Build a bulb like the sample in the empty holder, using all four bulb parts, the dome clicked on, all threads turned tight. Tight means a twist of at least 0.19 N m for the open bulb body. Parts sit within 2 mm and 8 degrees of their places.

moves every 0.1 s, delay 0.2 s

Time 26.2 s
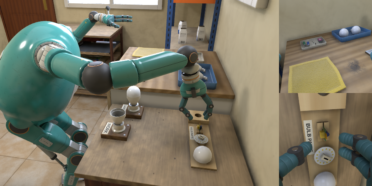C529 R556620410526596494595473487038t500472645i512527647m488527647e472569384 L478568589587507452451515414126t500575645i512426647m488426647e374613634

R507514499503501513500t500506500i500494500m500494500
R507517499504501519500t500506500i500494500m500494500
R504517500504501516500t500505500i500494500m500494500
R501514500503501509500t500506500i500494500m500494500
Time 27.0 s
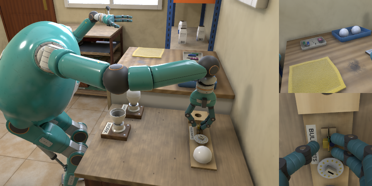C529 R558629410500600500599500484014t500484646i512515647m488515647e485576397 L478568589587507452451515414126t500575645i512426647m488426647e374613634

Rt500502499i500498499m500498499
Rt500505498i500496498m500496498
Rt500508496i500494497m500494497
Rt500509496i500493497m500493497
hold
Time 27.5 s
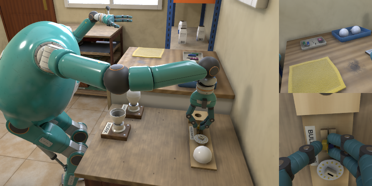C529 R558630410500600500599500484007t500487646i512511647m488511647e485576397 L478568589587507452451515414126t500575645i512426647m488426647e374613634

Rt500509496i500492497m500492497
hold
hold
R499491500
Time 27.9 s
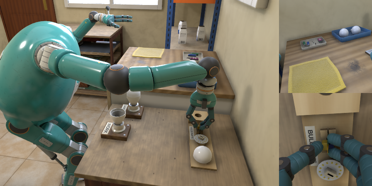C529 R558630410500600500599500484005t500488645i512511647m488511647e485576397 L478568589587507452451515414126t500575645i512426647m488426647e374614634

R498481499500503499500
R489470500499511494500
R478465500498519489500
R469469499499523485500
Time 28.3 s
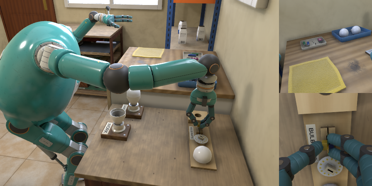C529 R558626410501600500598499482005t500488645i512510647m488511647e484574397 L478569589587507452451515414126t500575645i512426647m488426647e374613634

R465478500500524483500
R463485501500524482500
R456487502503528482500
R447488502508535483500
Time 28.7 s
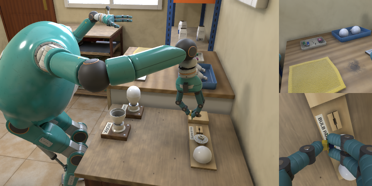C529 R547614409521598494586479453005t500488645i512510647m488511647e467565381 L478568589587507452451515414126t500575645i512426647m488426647e374614634

R441488501512540488500
R440489501515542493500e445465497
R440489500517542498500e450473501
R441488500518542503500
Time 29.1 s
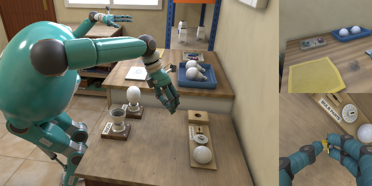C529 R526608410540591487546468417005t500488645i512510647m488511647e442548374 L478568589587507452451515414126t500575645i512426647m488426647e374614634

R441490499519540508500
R441494499519538513500
R448502499517533512500e462492506
R459514499512526508500e468502501
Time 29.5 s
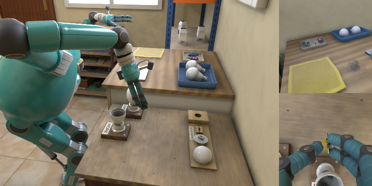C529 R500604410531594488489491401005t500488645i512510647m488511647e421537375 L478568589587507452451515414126t500575645i512426647m488426647e374613634

R473520499507518504500e480506499
R488519499503510502500
R497513500501504501500
hold
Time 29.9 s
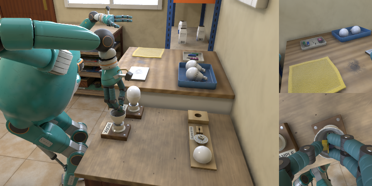C529 R482608410517599497452506413005t500488645i512510647m488511647e407536377 L478569589587507452451515414126t500575645i512426647m488426647e374614634

R501501500500500500500
hold
hold
R500500500
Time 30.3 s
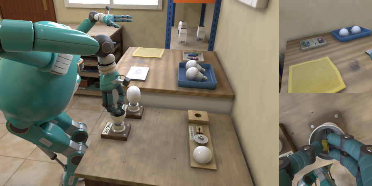C529 R481611410516599497448506415005t500488645i512510647m488511647e407536377 L478568589587507452451515414126t500575645i512426647m488426647e374613634

hold
R500502501498500503500
R500503501497500505500
R500505501
R500504501
R499503500500500501500
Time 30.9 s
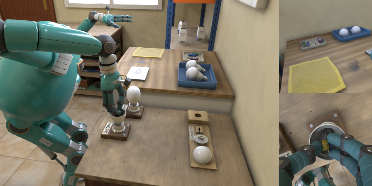C529 R481612410512599495448502414005t500488645i512510647m488511647e411536377 L478568589587507452451515414126t500575645i512426647m488426647e374613634

R499501500501500502500
R501501499503501504500
R502501499504500506500
R503502499504500507500
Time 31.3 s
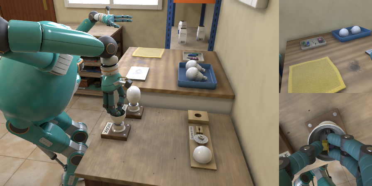C529 R481613410510599495448501415005t500488645i512510647m488511647e412536376 L478568589587507452451515414126t500575645i512426647m488426647e374613634

R502501499503500505500
R501501499
hold
R500500500500500500500
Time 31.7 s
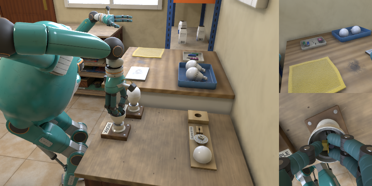C529 R482614410502600501448501415005t500488645i512510647m488511647e416538375 L478569589587507452451515414126t500575645i512426647m488426647e374613634

hold
Rt500506498i500495498m500494498
Rt500502499i500498499m500498499
Rt500499500i500501500m500501500
Rt500498500i500502500m500502500
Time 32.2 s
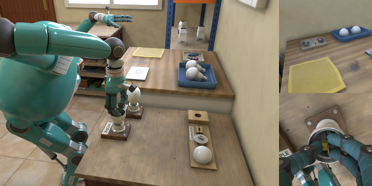C529 R482614409501600501448502415005t500488645i512511647m488511647e416538375 L478568589587507452451515414126t500575645i512426647m488426647e374613634

Rt500497500i500503500m500504500
Rt500495500i500505500m500505500
Rt500494500i500506500m500506500
Rt500493501i500506500m500506500
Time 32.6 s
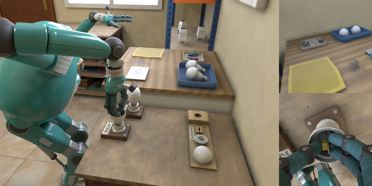C529 R482614410501600501448502415009t500487645i512513647m488513647e416538375 L478568589587507452451515414126t500575645i512426647m488426647e374613634

Rt500493501m500506500
Rt500492502i500506501m500506501
Rt500491502i500506501m500507501
Rm500507502
Rt500490502i500507501
Rt500490503i500507502
Rt500489503m500508503
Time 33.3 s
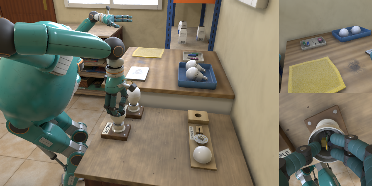C529 R482614409501600501448501415013t500485644i512515645m488515645e416538375 L478568589587507452451515414126t500575645i512426647m488426647e374613634

R500499501t500490503i500508502m500508502
R500492501m500509502
R504485500t500488502i500511501m500511501
R515481498499501497500t500488501i500510501m500510501
R529485495496503493500i500506500m500506500
R545493492492504482500e516505497
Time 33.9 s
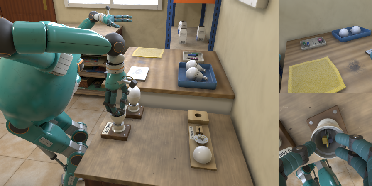C529 R483609409502600501448501415030t500476646i512523647m488523647e416537375 L478568589587507452451515414126t500575645i512426647m488426647e374613634

R556502491489505475500e517505497
R560506491492506476500e526508498
R563509490496506482500
R565510488500506489500
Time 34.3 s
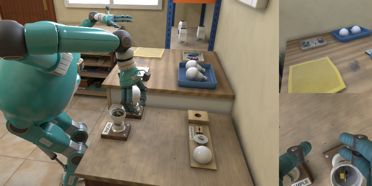C529 R503608406527595488443506418040t500471646i512528647m488528647e423539374 L478569589587507452451515414126t500575645i512426647m488426647e374613634

R566510488503506496500
R566510488505506502500
R564512488506506506500
R557517489505505508500
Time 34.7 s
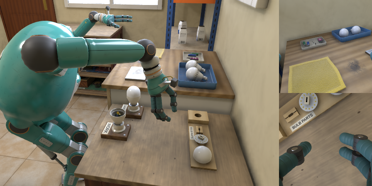C529 R531611401537592486437514424040t500471646i512528647m488528647e441547373 L478568589587507452451515414126t500575645i512426647m488426647e374613634

R547519491504503507500
R530517494502502504500
R515513496
R505507498
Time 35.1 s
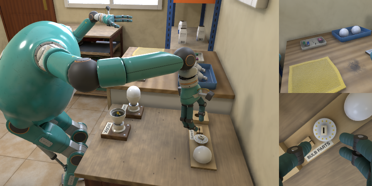C529 R553618396526596491431512429040t500471646i512528647m488528647e464564379 L478569589587507452451515414126t500575645i512426647m488426647e374613634

hold
hold
R503505499501501503500t500506500i500494500m500494500
R505511498503501507500
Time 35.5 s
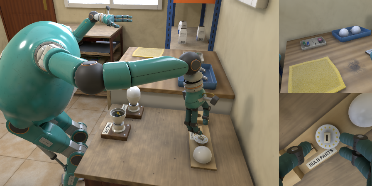C529 R555621396526596491431512429040t500471646i512528647m488528647e468567381 L478568589587507452451515414126t500575645i512426647m488426647e374613634

R506516498505501514500
R505518497507502518500t500506500i500494500m500494500
R503517499506501515500t500506500i500494500m500494500
R502513500503500508500t500506500i500494500m500494500
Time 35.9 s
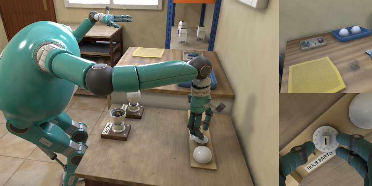C529 R557626395511599496428505431029t500476646i512522647m488522647e474571386 L478568589587507452451515414126t500575645i512426647m488426647e374613634

R500509500500500503500t500506500i500494500m500494500
R500506499500501501500t500506500i500494500m500494500
Rt500506500i500494500m500494500
R501503500500500500500t500501500i500495500m500494500
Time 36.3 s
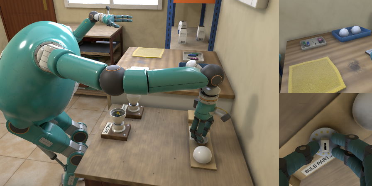C529 R557630395500600500427500431015t500484646i512515647m488515647e482575394 L478568589587507452451515414126t500575645i512426647m488426647e374613634

R500503500i500494500m500494500
Rt500503499i500499499m500498499
Rt500508497i500497498m500497498
Rt500512496i500496498m500496498
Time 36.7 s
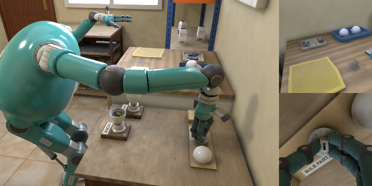C529 R557630395500600500427500432009t500484646i512510647m488511647e482576394 L478568589587507452451515414126t500575645i512426647m488426647e374613634

Rt500511496i500494498m500494498
Rm500493497
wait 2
R499494500
R497484500499499498500
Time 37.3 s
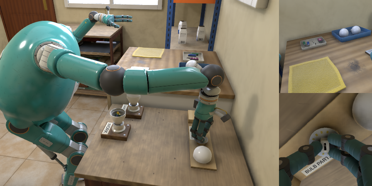C529 R557630395500600500427500432007t500487646i512511646m488511647e482576394 L478568589587507452451515414126t500575645i512426647m488426647e374613634

R490476501497498494500
R481474503496498490500e467478467
R476474504496498488500
R472477505495498486500
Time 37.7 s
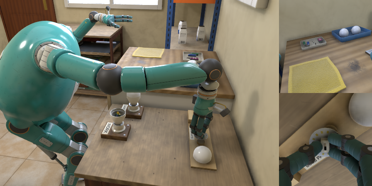C529 R555625395504600498428501431007t500487646i512511647m488511646e479573390 L478569589587507452451515414126t500575645i512426647m488426647e374613634

R466483506493497485500
R462487508493496484500
R456488510493496486500
R446488512494495492500e446464493
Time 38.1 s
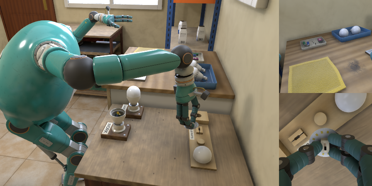C529 R544616397524596490432510428007t500487646i512511647m488511646e459560377 L478569589587507452451515414126t500575645i512426647m488426647e373613633

R438487512496494499500
R435487512498493505500
R436486511502493511500
R437488510507493520500e465489503
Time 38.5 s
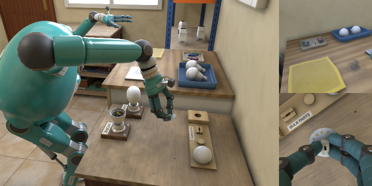C529 R522610401538591484438512422007t500487646i512511647m488511646e436544374 L478569589587507452451514414126t500575645i512426647m488426647e374614634

R440491510511494525500
R446497509511494523500
R456503507509495518500
R473508505505497510500
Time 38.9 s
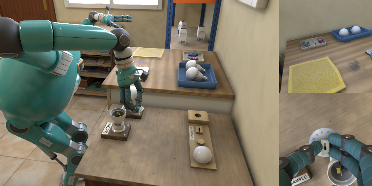C529 R495605406517598494443505418007t500487646i512511647m488511646e419538375 L478569589587507452451515414126t500575645i512426647m488426647e374614634

R488510503i500493497
R496507501501499501500
hold
hold
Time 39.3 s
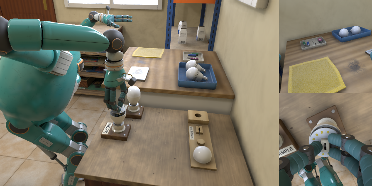C529 R482608408502600502446503416007t500487646i512511647m488511646e414536376 L478568589587507452451515414126t500575645i512426647m488426647e374613634

hold
R500502500
R500504501500499500500
R500505501
R500506501
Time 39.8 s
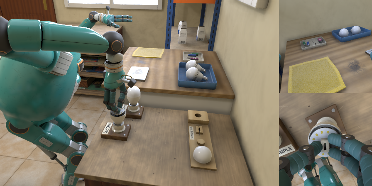C529 R481609408501600503447503415007t500487646i512511647m488511646e414536376 L478568589587507452451515414126t500575645i512426647m488426647e374613634

R500506500
R500500500
hold
hold
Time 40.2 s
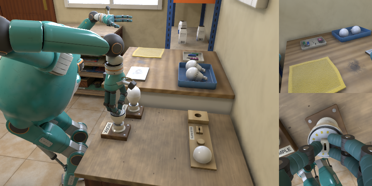C529 R481611409501600503448503415007t500487646i512511646m488511646e414537376 L478568589587507452451515414126t500575645i512426647m488426647e374613634

hold
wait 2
R500499500
R500497500
R500497500
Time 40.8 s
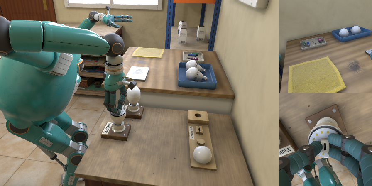C529 R481610409501600503448503415007t500487646i512511646m488511646e414536376 L478568589587507452451515414126t500575645i512426647m488426647e374613634

R500497500
hold
hold
hold
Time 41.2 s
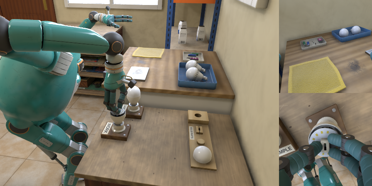C529 R481609409501600503448503415007t500487646i512511646m488511646e414536376 L478568589587507452451515414126t500575645i512426647m488426647e374613634

R500501500501500499500
R500502500
R500503500
R500505500
R500506500
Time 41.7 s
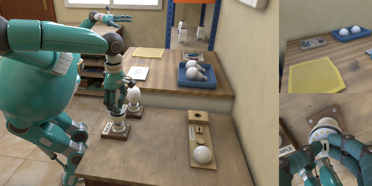C529 R481610409502600504448505415007t500487646i512511646m488511646e413536376 L478568589587507452451515414126t500575645i512426647m488426647e374613634

R500506500
R500505500
R500504499
hold
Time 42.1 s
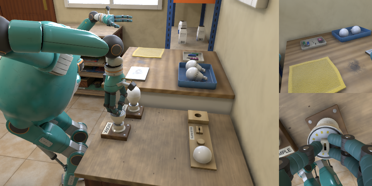C529 R481612409502600504448505415007t500487646i512511646m488511646e414536376 L478568589587507452451515414126t500575645i512426647m488426647e374613634

hold
hold
Rt500505498i500497499m500497499
R500500500t500501500i500499500m500499500
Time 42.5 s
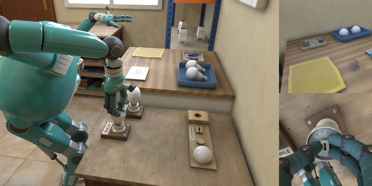C529 R481613409502600504448505415007t500487646i512511646m488511646e414536376 L478568589587507452451515414126t500575645i512426647m488426647e374613634

Rt500498500i500502500m500502500
R500499500t500497500i500503500m500503500
R500493500t500496500i500504500m500504500
R503486499500500499500t500493500i500508500m500508500
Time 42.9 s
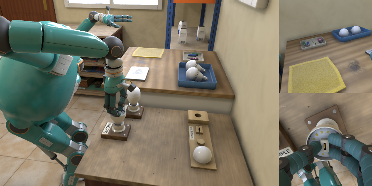C529 R481613409502600504448504415009t500485646i512512646m488512646e414536376 L478568589587507452451515414126t500575645i512426647m488426647e374613634

R514483494498500496500t500486499i500516500m500516500
R527485488495499492500t500479499i500522500m500522500
R541493482489499484500t500475499i500527500m500527500
R550502477484499477500t500479500i500522500m500522500e512501499
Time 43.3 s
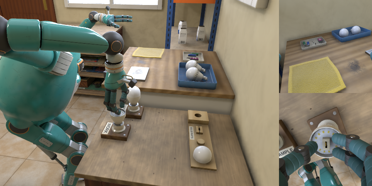C529 R484608407505600503448505415024t500478646i512519646m488520646e414536376 L478568589587507452451515414126t500575645i512426647m488426647e374613634

R555507476486499479500e521505497
R558510475490499485500e530510495
R559512473494498491500e538516495
R559512473497498496500
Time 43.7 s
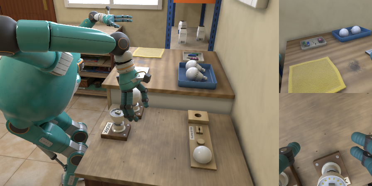C529 R504607398530594485450502413076t500453646i512546647m488546647e420537375 L478568589587507452451515414126t500575645i512426647m488426647e374613634

R559512472498498498500
R558514473
R552516476499499499500
R543518480499499499500
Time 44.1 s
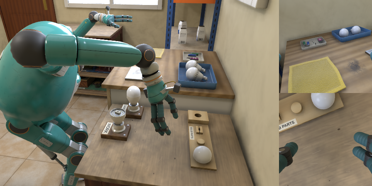C529 R529612386538591481453501412080t500451646i512548647m488548647e438546373 L478568589587507452451515414126t500575645i512426647m488426647e374613634

R529517486499499499500
R516513492
R506507497
R502503499
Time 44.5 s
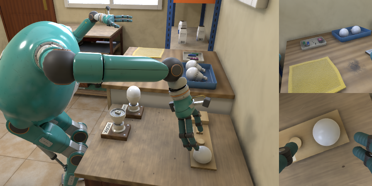C529 R548619378538590481454500411080t500451646i512548647m488548647e452557375 L478569589587507452451515414126t500575645i512426647m488426647e374613634

R500501500
hold
R500501500t500505500i500496500m500496500
R501506499t500506500i500495500m500495500
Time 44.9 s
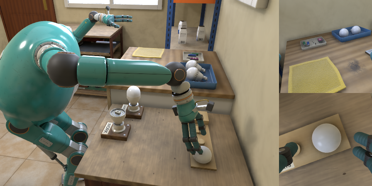C529 R549621377539590480454500411080t500451646i512548647m488548647e454558375 L478568589587507452451515414126t500575645i512426647m488426647e374613634

R502511498i500495500m500495500
R503517497i500495500m500495500
R504519497i500495500m500495500
R505518497t500504500i500495500m500495500
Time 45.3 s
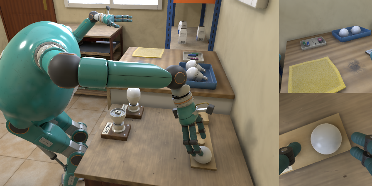C529 R550624376539590480454500411070t500456646i512544647m488544647e454559375 L478568589587507452451515414126t500575645i512426647m488426647e374613634

R505514497t500504500i500495500m500495500
R503509498t500505500i500495500m500495500
R502505499t500505500i500495500m500495500
Rt500505500i500495500m500495500
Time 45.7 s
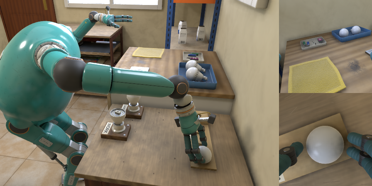C529 R552631375539590480454500411062t500459646i512538647m488538647e456562375 L478568589587507452451515414126t500575645i512426647m488426647e374613634

Rt500505500i500495500m500495500
R500500500t500505500i500495500m500495500
Rt500500499i500495500m500500499
Rt500501500i500499500m500499500
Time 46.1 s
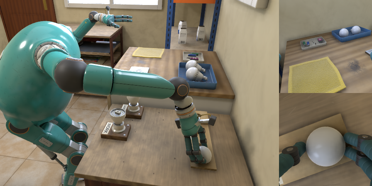C529 R552632375539590480454500411052t500464646i512532647m488534647e457563375 L478568589587507452451515414126t500575645i512426647m488426647e374613634

Rt500512497i500493498m500492498
Rt500524494i500485496m500483497
Rt500530490i500479494m500477494
Ri500479494
Rt500528491i500478494m500476494
R500499500i500478494
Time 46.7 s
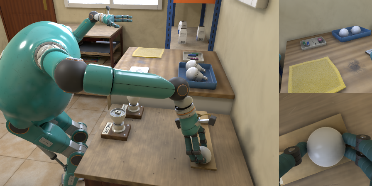C529 R552632375539590480454500411046t500468645i512530646m488532646e457563375 L478568589587507452451515414126t500575645i512426647m488426647e374613634

R500492500500502500500
R498481501500505500500
R491467505500513500500
R481458511500521500500
R468458517500529501500
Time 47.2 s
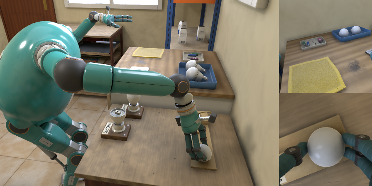C529 R552628375538590479451500413045t500468645i512529646m488532646e457562375 L478568589587507452451515414126t500575645i512426647m488426647e374613634

R457465522501534501500
R450474525500538500500
R447481527500540501500
R446485527500541501500
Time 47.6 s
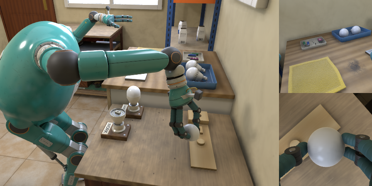C529 R539611381527590466421501438045t500468645i512529646m488532646e453556375 L478568589587507452451515414126t500575645i512426647m488426647e374613634

R446489527501541501500
R445493528501540501500
R444497527500537502500
R448501525500532502500
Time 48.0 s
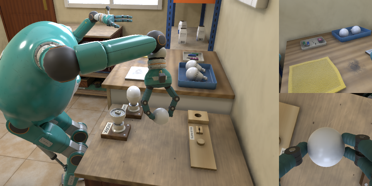C529 R516604393505590457400502492045t500468645i512529646m488532646e452554375 L478569589587507452451515414126t500575645i512426647m488426647e374613634

R455504521501525501500
R467505515501517501500
R480504510501510502500
R491502505
